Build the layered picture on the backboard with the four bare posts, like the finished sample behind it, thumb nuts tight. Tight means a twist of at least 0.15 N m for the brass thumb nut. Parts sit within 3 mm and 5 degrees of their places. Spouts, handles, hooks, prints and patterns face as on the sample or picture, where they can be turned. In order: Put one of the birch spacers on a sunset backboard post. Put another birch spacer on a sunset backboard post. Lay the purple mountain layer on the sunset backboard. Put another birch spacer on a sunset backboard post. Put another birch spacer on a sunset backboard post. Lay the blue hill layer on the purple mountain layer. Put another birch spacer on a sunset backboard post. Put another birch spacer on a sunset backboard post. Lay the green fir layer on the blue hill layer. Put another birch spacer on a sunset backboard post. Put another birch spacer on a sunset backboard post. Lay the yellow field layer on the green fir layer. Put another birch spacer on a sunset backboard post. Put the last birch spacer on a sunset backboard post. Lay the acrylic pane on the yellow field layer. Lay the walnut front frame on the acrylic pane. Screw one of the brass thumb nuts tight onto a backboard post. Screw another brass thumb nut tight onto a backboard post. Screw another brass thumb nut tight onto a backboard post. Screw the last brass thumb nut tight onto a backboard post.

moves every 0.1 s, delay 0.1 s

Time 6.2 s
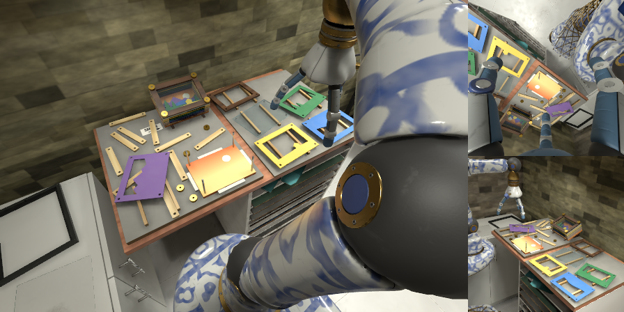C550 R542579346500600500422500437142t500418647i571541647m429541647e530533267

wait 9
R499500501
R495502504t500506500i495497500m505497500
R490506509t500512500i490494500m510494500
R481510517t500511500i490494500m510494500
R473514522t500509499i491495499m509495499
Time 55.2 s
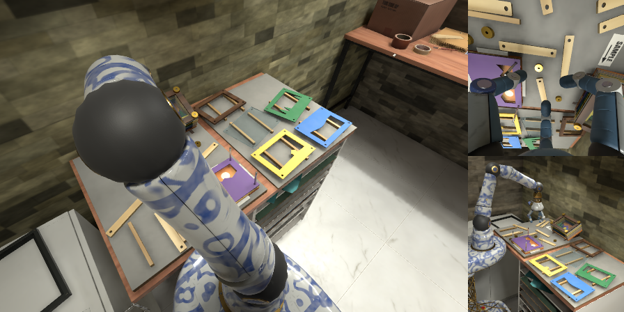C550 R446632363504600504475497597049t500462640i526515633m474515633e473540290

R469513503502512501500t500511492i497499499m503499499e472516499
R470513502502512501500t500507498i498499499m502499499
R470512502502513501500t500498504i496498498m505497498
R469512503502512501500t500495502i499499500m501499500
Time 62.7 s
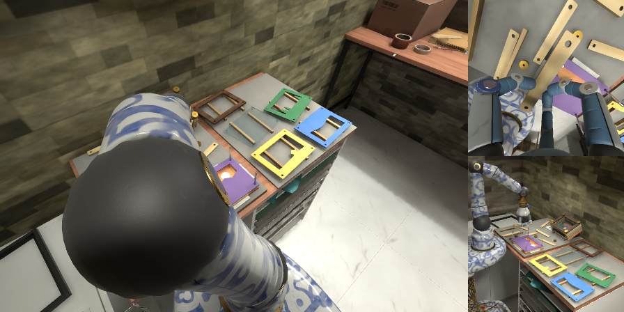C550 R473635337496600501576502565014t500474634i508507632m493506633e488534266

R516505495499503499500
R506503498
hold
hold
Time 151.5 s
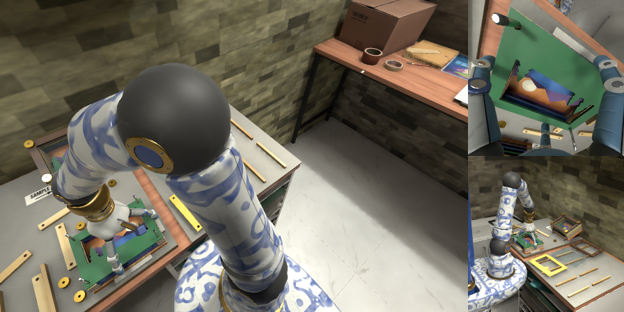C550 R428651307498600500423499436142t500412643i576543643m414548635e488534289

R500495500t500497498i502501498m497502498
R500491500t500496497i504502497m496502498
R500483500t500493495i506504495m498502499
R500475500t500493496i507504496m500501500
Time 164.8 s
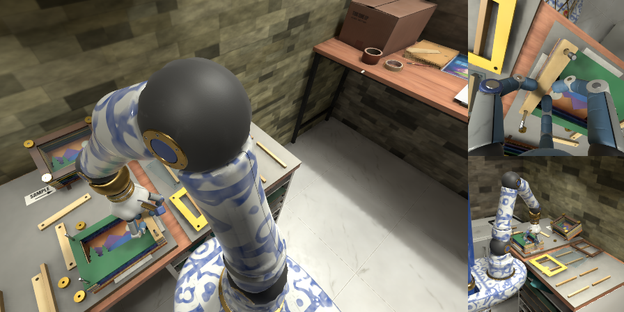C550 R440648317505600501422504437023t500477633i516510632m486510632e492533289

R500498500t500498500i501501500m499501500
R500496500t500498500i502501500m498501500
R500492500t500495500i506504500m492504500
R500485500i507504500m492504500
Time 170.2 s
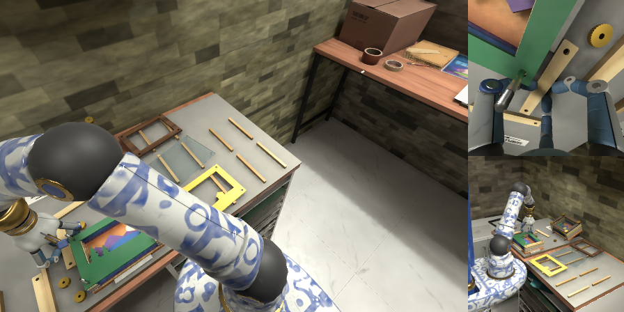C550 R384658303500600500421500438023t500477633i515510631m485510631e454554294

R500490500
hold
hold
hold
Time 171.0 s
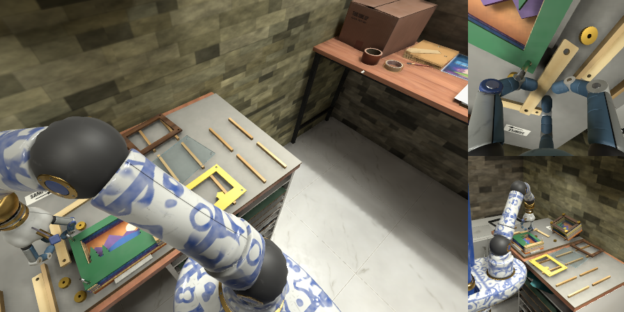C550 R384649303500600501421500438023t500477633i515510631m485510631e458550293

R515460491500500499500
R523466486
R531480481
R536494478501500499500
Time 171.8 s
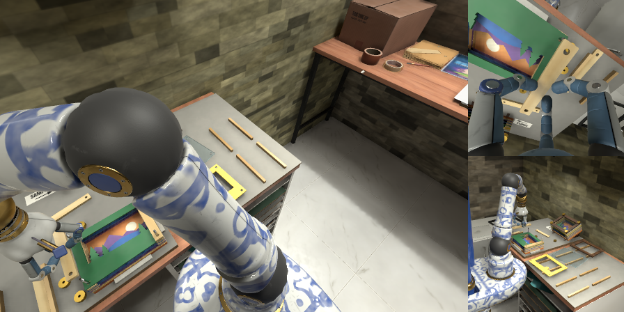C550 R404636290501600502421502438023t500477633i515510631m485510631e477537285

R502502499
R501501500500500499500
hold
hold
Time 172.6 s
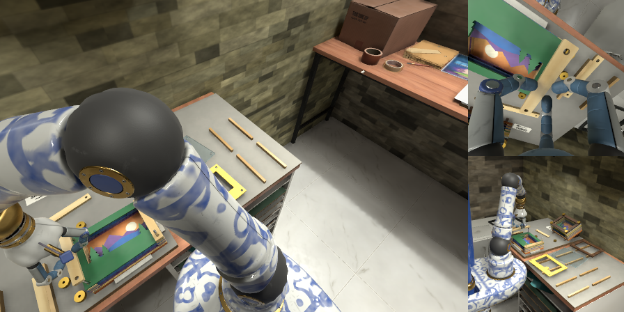C550 R405638290502600502421502438023t500477633i515510631m485510631e477538285

R500513501
R500518500
R500520500
R500518500500499500500
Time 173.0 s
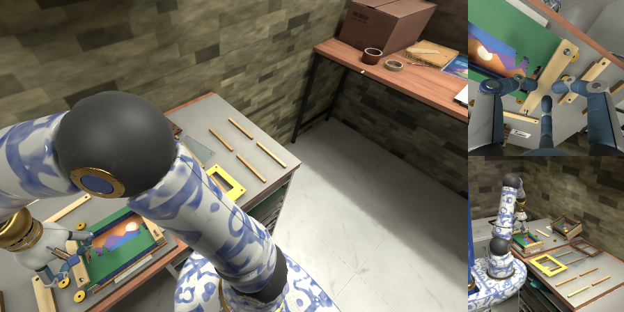C550 R405645290502600502421502438023t500477633i515510631m485510631e473539286

R500512500
R500506500
hold
hold
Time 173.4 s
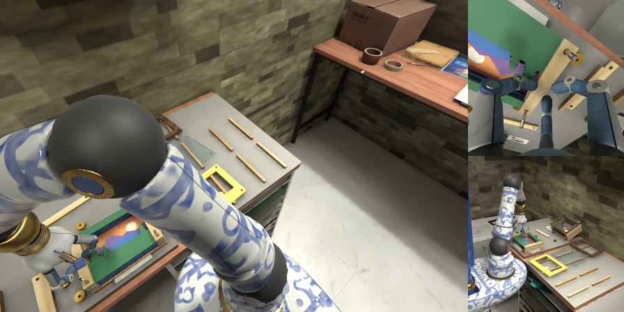C550 R405649290502600502422502437023t500477633i515510631m485510631e472540287

hold
Rt500503499i500498500m500498500
R500499500t500500499i504500501m496500501
R500498500t500496500i508503501m492503501
R500497500t500495499i509504501m491504501
R500495500t500496500
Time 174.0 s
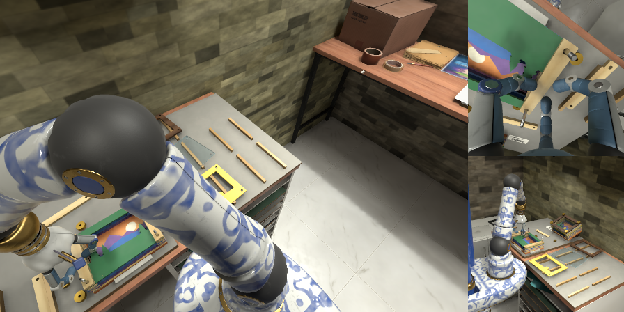C550 R405648290502600502422502437033t500474633i521512632m479512632e472540287

R500490500
R501478500
R501467500
R500469500
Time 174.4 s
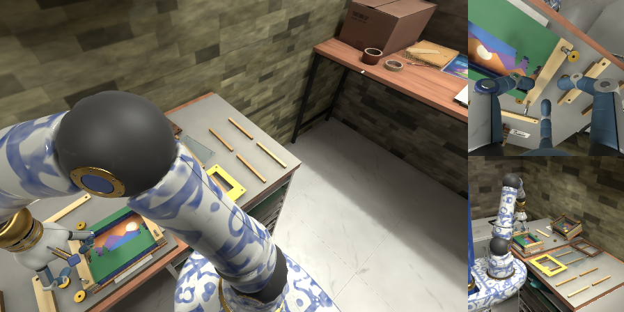C550 R405639290502600502422502437039t500472633i524514632m476514632e476538286

R500479500
R500489500
hold
hold
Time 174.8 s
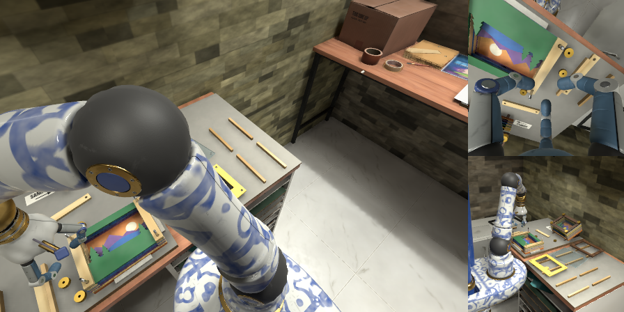C550 R405633290502600502422502437040t500472633i524514632m476514632e479537285

hold
Rt500496502i503502502m497502502
Rt500478509i519511510m481511510
Rt500448508i546527510m454527510
Rt500432496i562536497m438536497
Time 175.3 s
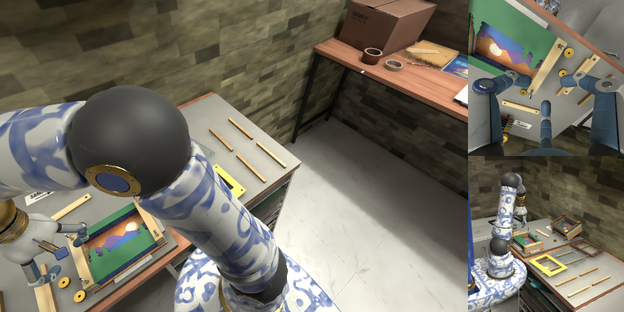C550 R405633290502600502422502437082t500450642i542524643m458524643e478537285

Rt500442486i554531486m446531486
hold
Rt500487491
Rt500496497
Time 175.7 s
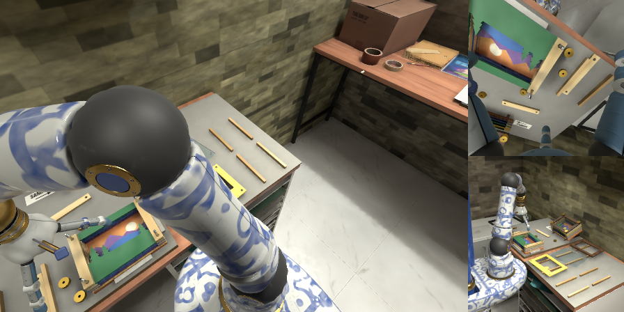C550 R405633290502600502422502437142t500393628i595555630m405555630e478537285

hold
R502500502500503500500t500506505i495497503m505497503
R505500505500508500500t500505504
R510500509500516500500t500505504
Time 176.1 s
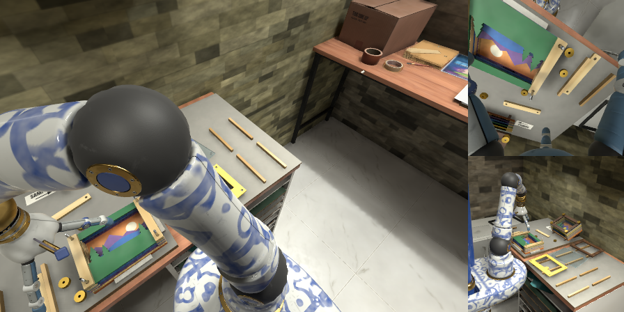C550 R406633291502600502418502442142t500396631i591553632m409553632e479537285

R517500514500524501500t500505504i496497502m504497502
R522500519500530501500t500500501i499499501m501499501
R525500521500534500500t500503502i495497504m505497504
R525500521501535500500t500501501i498499501m502499501
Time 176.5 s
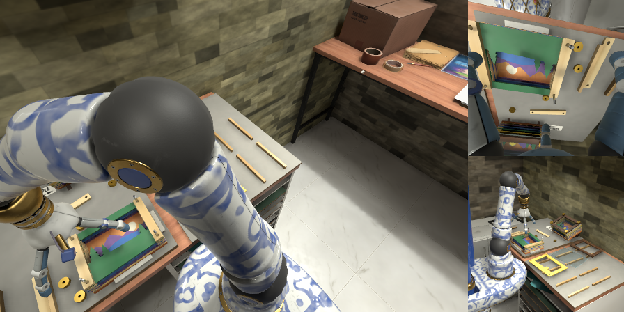C550 R415634299501600501402501482142t500398633i588551634m412551634e486534285

R525500522501535500500t500502502i497499502m503499502
R526500522500534500500t500506504i493496504m507496504
R526501522500535500500t500501501i500501500m500501500
R527501522500535500500i501501499m499501499
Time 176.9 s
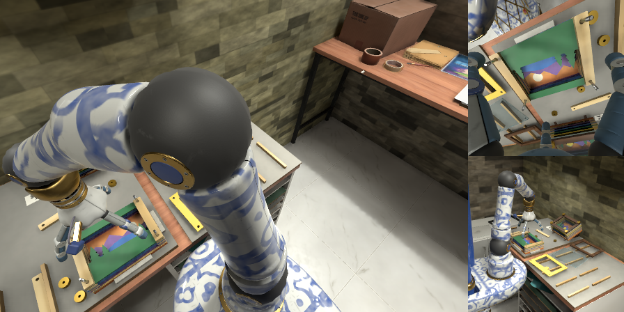C550 R427634308501600501407501536142t500403636i583548637m417548637e494532284

R528500522500535500500
R528500521500534500500
R528501521500535500500
R528501521501535500500
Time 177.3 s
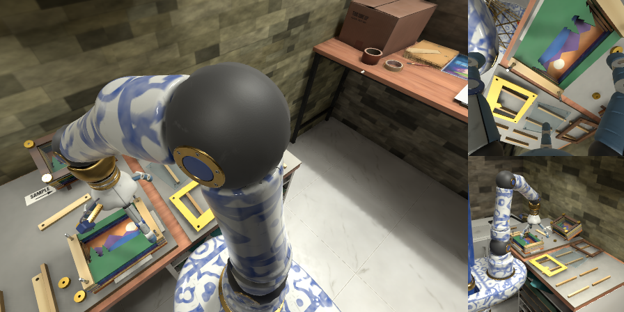C550 R439634318500600500439500579142t500401635i586550635m414550635e501531283

R529500522501535499500
R530500521500534499500
R531501520500534500500
R531503519500535500500
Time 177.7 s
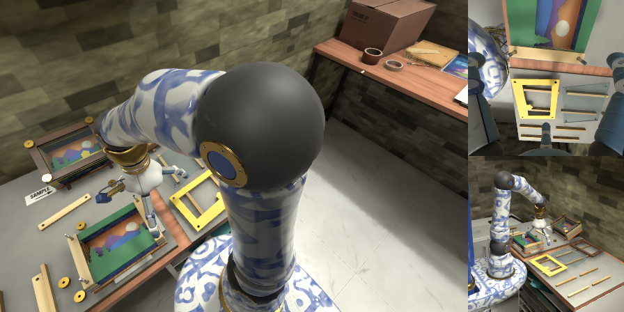C550 R453634327500600500489500599142t500401635i586550635m414550635e507530282

R531506519500534500500
R530514518501533500500
R531524516501533499500
R530531515500532499500
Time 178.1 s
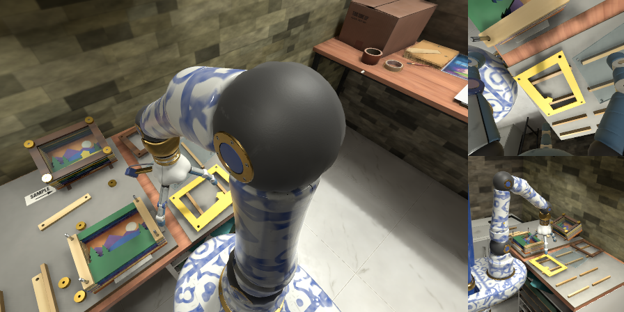C550 R466641335500600500540500592142t500401635i586550635m414550635e507530284

R527534514500529500500
R522530511500524500500
R516521507501517500500
R509512503501509500500
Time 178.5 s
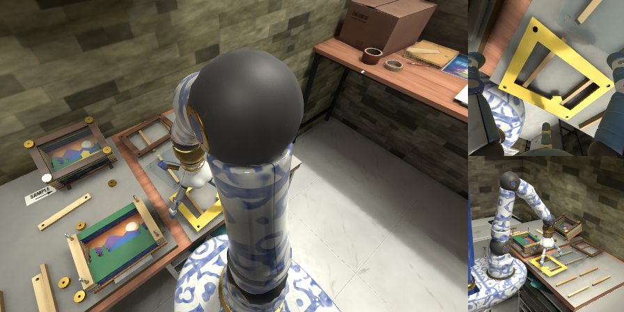C550 R476654340500600500571500570142t500401635i586550635m414550635e502532290

hold
R500501500
hold
hold
R500503500500500499500
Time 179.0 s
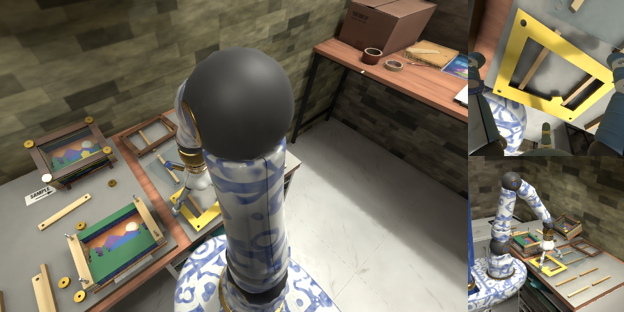C550 R477655340500600500573500569142t500401635i586550635m414550635e501532291

R500507501
R499511501
R499513500
R500511500
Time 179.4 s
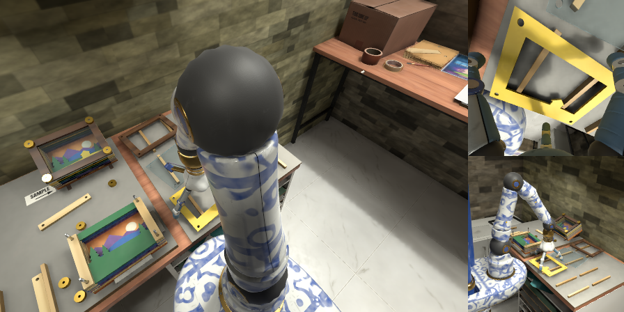C550 R477659340501600500573499569142t500401635i586550635m414550635e498533294

R500506501
R500502500
hold
hold
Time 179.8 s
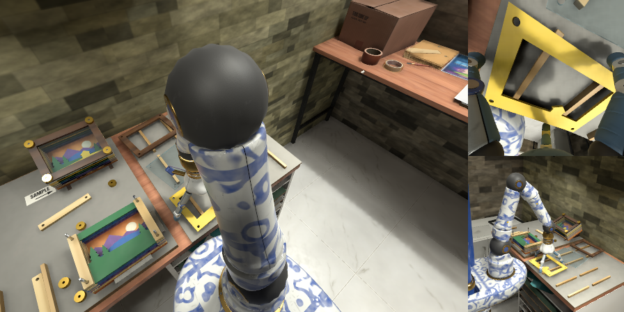C550 R477661340501600500573499569142t500401635i586550635m414550635e496533296

Rt500503503i498498502m502498502
Rt500509506i493496506m507496506
Rt500513508i490494508m510494508
Rt500506504i491495507m509495507
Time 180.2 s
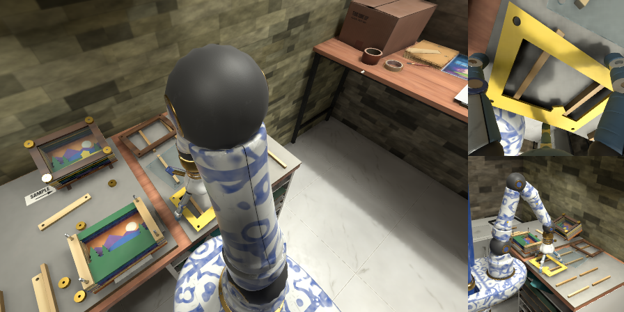C550 R477661340501600500573499569142t500408641i582547639m418547639e496533296

Rt500503502i500500499m499500500
Rt500498499i496499502m504499502
Rt500502500i492496504m508496504
Rt500505501i488494506m513494506
Rt500505502m512494506
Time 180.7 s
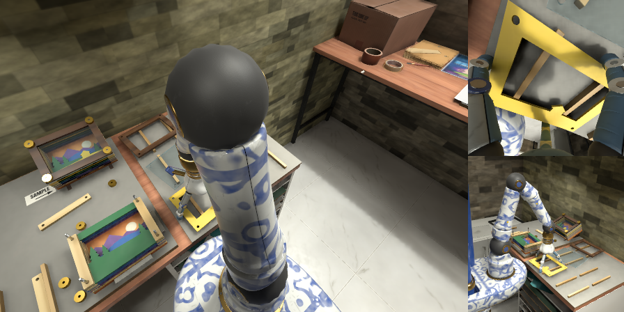C550 R477661340501600500573499569142t500412642i581545640m419545640e496533295

R500499500
R500496500
R500490500m511496505
R500486500
R500487500
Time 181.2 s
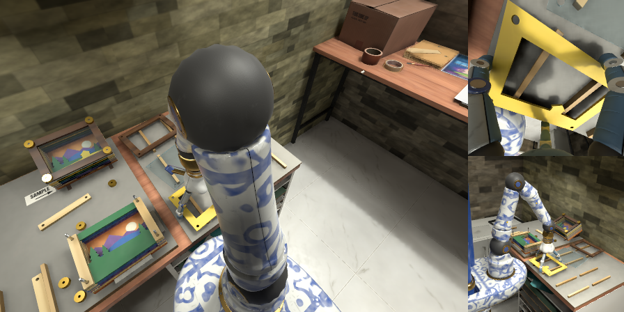C550 R477658340501600500573499569142t500411642i580545640m419545640e499532293

R500490500
R500495500
hold
hold
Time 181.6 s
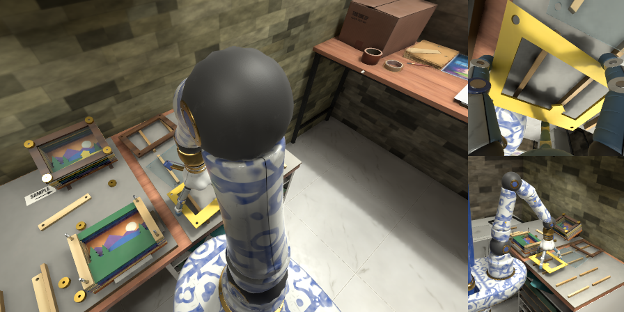C550 R477655340501600500573499569142t500411642i580545640m419545640e501532291

R496494498
R491487495
R484478490
R477469486500501500500
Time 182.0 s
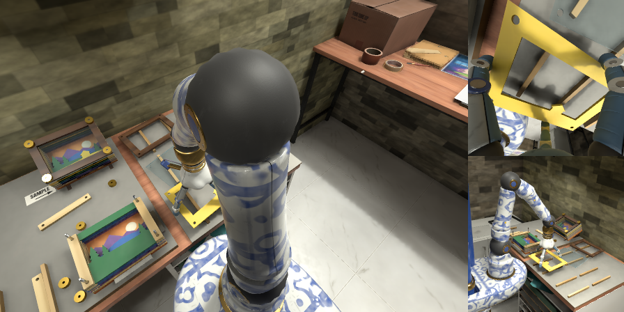C550 R474651338501600500573499569142t500411642i580545640m419545640e504531287

R472466483
R468469481500501500500
R464476478499502500500
R462484475499502500500
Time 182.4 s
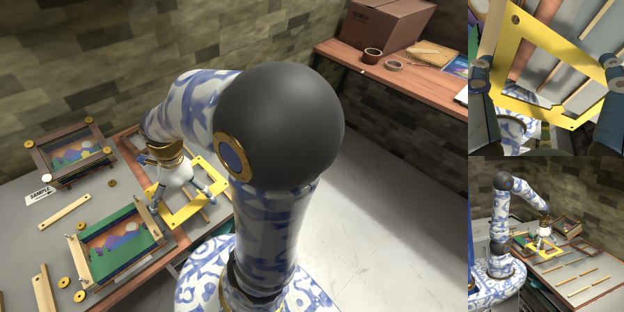C550 R461637331501600501574498567142t500411642i580545640m419545640e508530282

R459491472
R458496471500501500500
R458498471500502500500i489497506m511497505
R458499471499502500500
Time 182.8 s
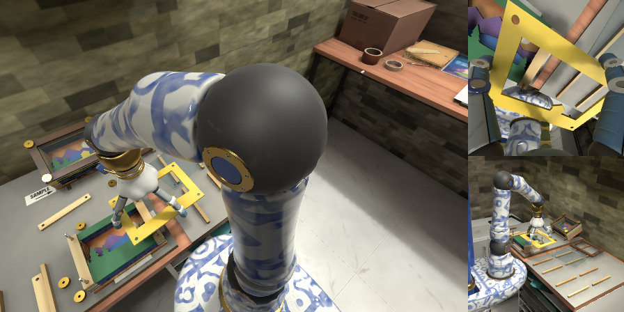C550 R443633319502600501576497565142t500411642i580545640m419545640e502531283

R459503470499502501500
R462507472500502501500
R468510477e474506500
R477511484
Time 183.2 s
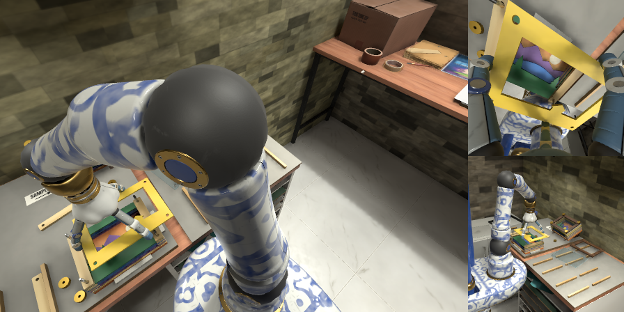C550 R426635306503600501578497563142t500411642i581545641m420545640e491533284

R488509491
R496505497500501501500
hold
hold
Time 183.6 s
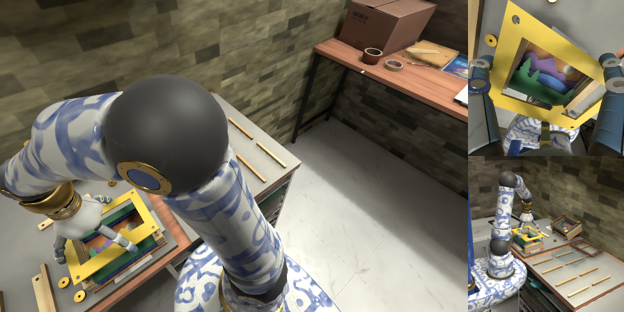C550 R421638302502600501578498562142t500411642i581545641m420545640e487534284

hold
hold
R500500500i489497504
R500501500
R500502499
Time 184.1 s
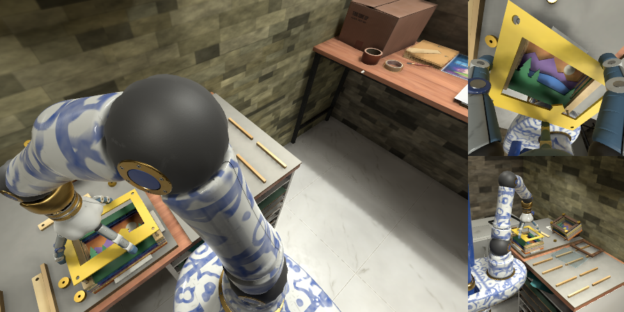C550 R421639302502600501578498562142t500411642i581545640m420545640e487534284

R500504499
R500506500
R500511500
R500515500
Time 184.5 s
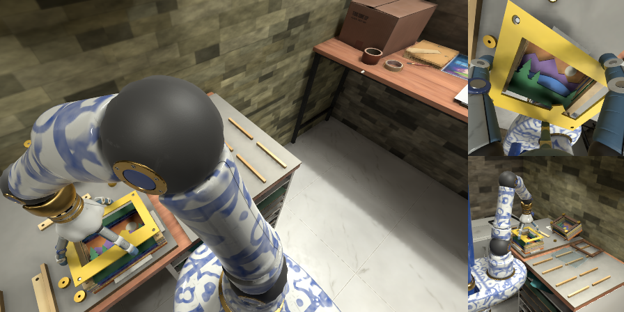C550 R421642302502600501578498562142t500411642i581545640m420545640e485534284

R500516500
R500514500
R500509500
R500504500
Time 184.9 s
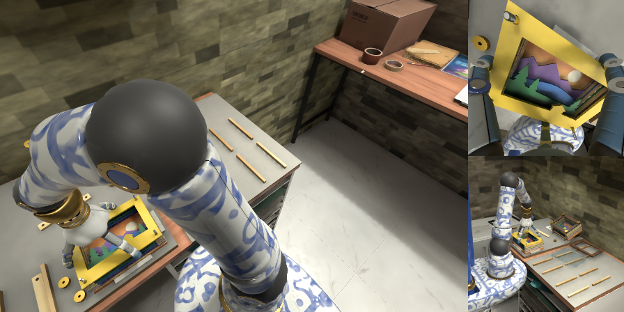C550 R421648302502600501578498562142t500411642i581545640m420545640e482536285

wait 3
Rt500502501i494499503m506499503
R500499500t500499500i500500501m500500501
R500498500t500499499i501500499m499500499
Rt500498499i501500499m499500499
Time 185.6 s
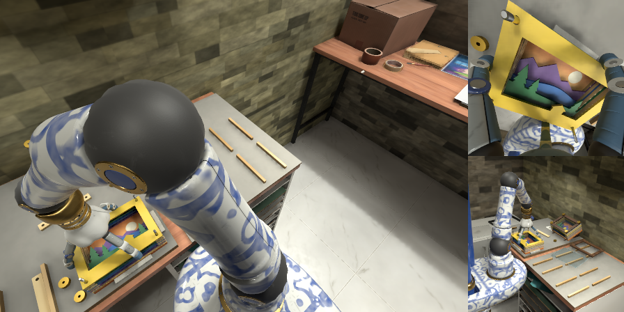C550 R420648302502600501578498562142t500411642i582546640m418546640e482536285

R500496500t500498498i501501498m499501498
R500493500t500497498i502502498m498502498
R501487500t500494496i504503497m497503497
R501482500t500494496i502502497
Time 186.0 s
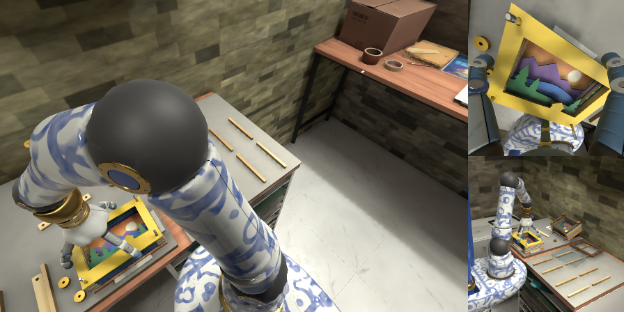C550 R420646302502600501578498562142t500408640i583547638m417547638e484535285

R500482501i501502498
R500486500
R500492500t500499499
hold
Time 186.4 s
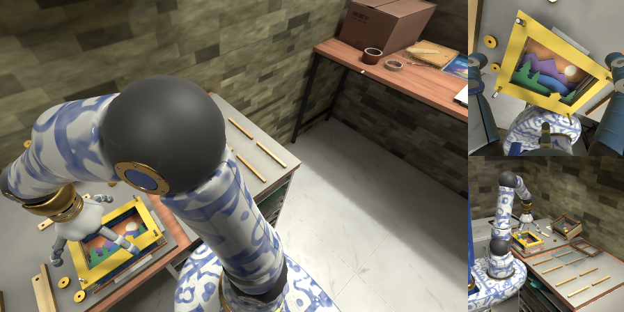C550 R421639302502600501578498562142t500403636i585549636m415549636e487534284

Rt500499500
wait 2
Rt500502502i498499502m502499502
Rt500508505i494496505m507497505
Rt500513509i489494509m511494509
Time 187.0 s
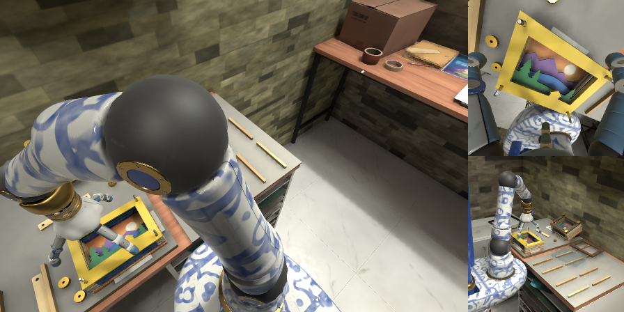C550 R421638302502600501578498562142t500403637i584549636m415548637e487534284

Rt500514508i488493509m512493509
Rm509495506
hold
hold
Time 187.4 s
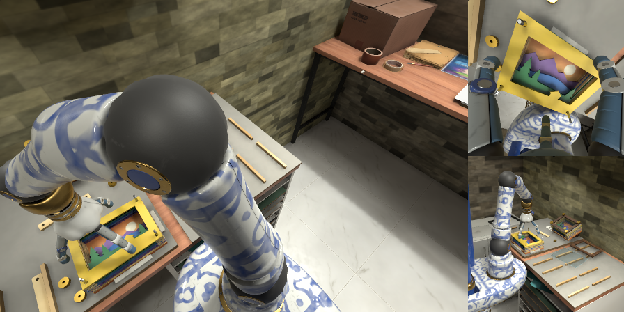C550 R421638302502600501578498562142t500417646i572542646m427542646e487534284

hold
R495498494
R489495487500499501500
R480491477500497502500
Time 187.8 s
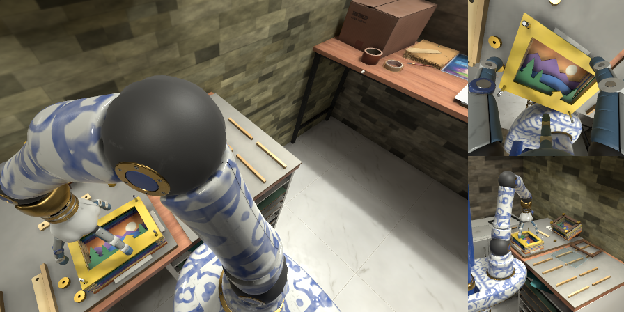C550 R418637299501600501578498563142t500418646i571541646m428541646e486534283

R473488469500496503500
R469489464501495503500
R467491462501495504500
R467500462500495504500
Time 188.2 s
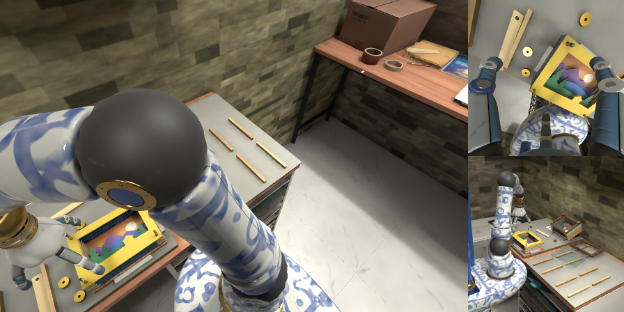C550 R405633284497600503573501568142t500418646i571541646m428542646e481536280

R468511463500495503500
R469521464500496503500
R470526466500496504500
R472528468500496504500
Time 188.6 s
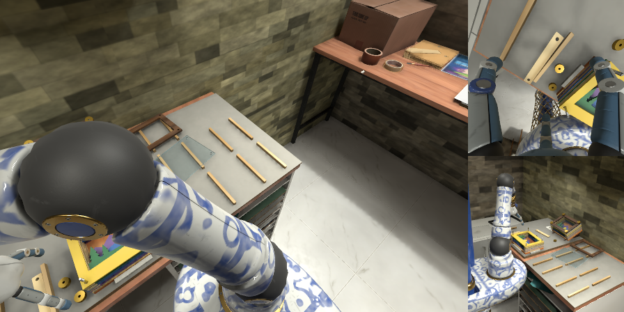C550 R391641268492600503568503573142t500418646i571541646m428541646e468542276

R475527471500496504500
R481521479500497503500
R488512487500498502500
R495506494
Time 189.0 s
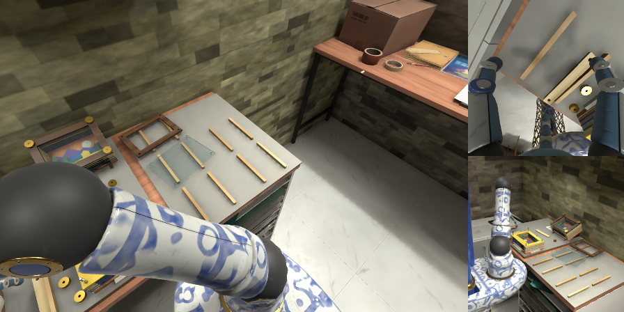C550 R382650258489599503565505576142t500418646i571541646m428541646e459548272

hold
hold
hold
R500503500
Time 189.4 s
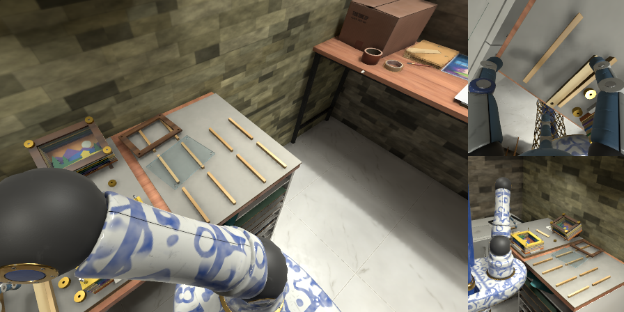C550 R382650258489599503565505576142t500418646i571541646m428541646e459549272

R500506500
R500509500
R500510500500499501500
R500509500
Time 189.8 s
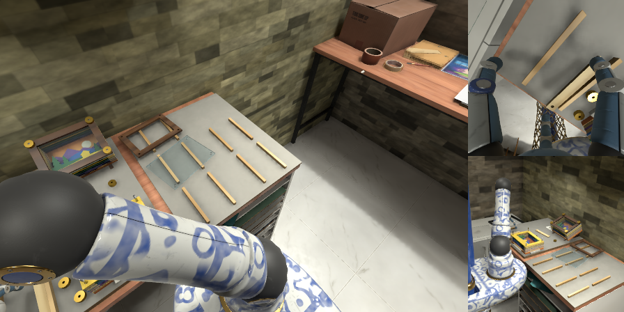C550 R381654258488599503564506577142t500418646i571541646m428541646e457550272

R500506501500500500500
R499502502
R497500504
R495500507
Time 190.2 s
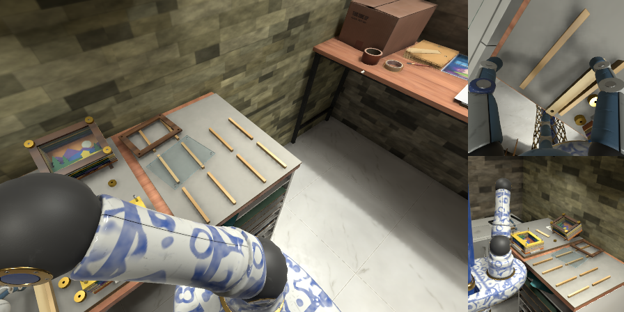C550 R381656259488599503564506577142t500418646i571541646m428541646e456551272

R494500509
R493499509
R493500509
R493500509
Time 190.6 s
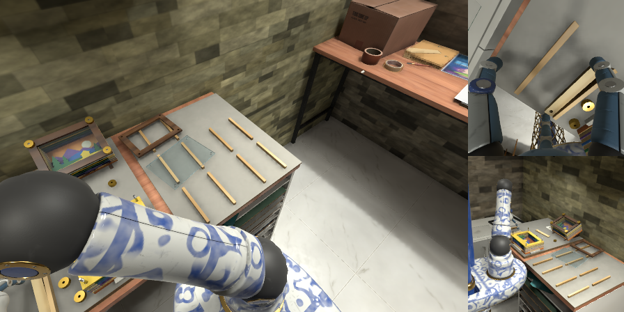C550 R378656263488599503564506577142t500418646i571541646m428541646e454552273

R493499509
R493499509
R492500508
R493500509
